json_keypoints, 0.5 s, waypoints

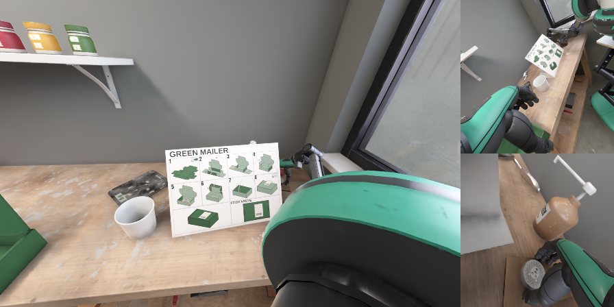R 301 -703 26, 0 0 -100, 100 5 0, 63, tips 15 7 125, 21 84 125, 4 85 125, -12 86 122, -26 82 111. L 478 298 332, -7 -14 -99, -10 99 -14, 76, tips 15 -1 125, 21 -92 126, 4 -92 125, -13 -93 122, -28 -94 108. Base. Head -48 28. Camera 85 -68 525, 57 -65 -50, -74 -67 4
{"right": {"points": [301.1, -703.2, 145.8, 259.7, -705.2, 25.7, 342.7, -701.3, 25.8], "thumb": [15.5, 6.5, 124.5], "index": [20.9, 83.7, 125.1], "middle": [4.5, 85.4, 125.1], "ring": [-12.3, 86.1, 121.8], "little": [-26.5, 82.2, 111.0]}, "left": {"points": [487.0, 315.2, 450.4, 473.4, 345.4, 325.4, 483.1, 250.6, 338.5], "thumb": [15.1, -0.9, 124.7], "index": [21.1, -92.1, 125.6], "middle": [4.0, -92.1, 125.2], "ring": [-12.7, -92.7, 122.0], "little": [-27.5, -93.6, 107.6]}, "base": [0.0, 0.0, 0.000], "head": [-0.835, 0.490]}

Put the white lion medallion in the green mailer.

{"right": {"points": [301.3, -703.2, 142.2, 268.1, -705.0, 22.2, 334.9, -701.9, 22.3], "thumb": [14.9, 14.2, 124.5], "index": [20.8, 73.9, 125.1], "middle": [4.4, 76.2, 125.1], "ring": [-12.3, 76.7, 121.8], "little": [-27.5, 90.6, 108.9]}, "left": {"points": [487.0, 315.6, 450.4, 473.4, 345.7, 325.4, 483.1, 250.9, 338.5], "thumb": [15.1, -1.0, 124.8], "index": [21.1, -92.2, 125.6], "middle": [4.0, -92.2, 125.2], "ring": [-12.7, -92.9, 122.0], "little": [-27.7, -93.1, 108.1]}}
